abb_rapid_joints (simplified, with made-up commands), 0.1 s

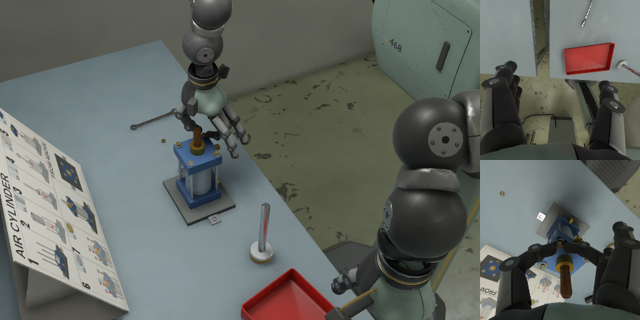R joints 114 38 -119 113 -70 12 35, 489 -194 156, 0 0 -100, -62 79 0, 9, tips 0 -14 129, 23 86 141, 0 12 131, -23 82 142. L joints -33 139 32 90 -78 39 -148, 536 401 340, 0 0 -100, 0 -100 0, 126, tips 0 76 145, 23 -74 147, 0 -74 147, -23 -74 147. Torso joints 812. Base. Camera 866 606 996, -35 -60 -72, -88 47 4
T_ROB_R: MoveAbsJ [114.0,37.8,-118.7,113.1,-70.3,11.9,34.6], v10, fine, tool0;
T_ROB_R: g_MoveTo 8.9;
T_ROB_R: Set_thumb [0.0,-14.2,129.3];
T_ROB_R: Set_index [23.0,85.6,141.3];
T_ROB_R: Set_middle [0.0,12.4,131.3];
T_ROB_R: Set_ring [-23.0,82.3,142.5];
T_ROB_L: MoveAbsJ [-32.8,139.0,32.2,90.1,-77.6,39.3,-147.9], v10, fine, tool0;
T_ROB_L: g_MoveTo 126.1;
T_ROB_L: Set_thumb [0.0,75.7,144.9];
T_ROB_L: Set_index [23.0,-74.1,146.5];
T_ROB_L: Set_middle [0.0,-74.1,146.5];
T_ROB_L: Set_ring [-23.0,-74.1,146.5];
Set_torso [812.1];
Set_base [0.0,0.0,0.0];

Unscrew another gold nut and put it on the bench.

T_ROB_R: MoveAbsJ [112.8,38.3,-116.9,112.9,-71.8,11.5,58.3], v80, fine, tool0;
T_ROB_R: g_MoveTo 9.4;
T_ROB_R: Set_thumb [0.0,-14.7,129.3];
T_ROB_R: Set_index [23.0,98.6,132.3];
T_ROB_R: Set_middle [0.0,12.4,130.3];
T_ROB_R: Set_ring [-23.0,97.3,133.5];
Set_base [0.0,0.1,0.0];
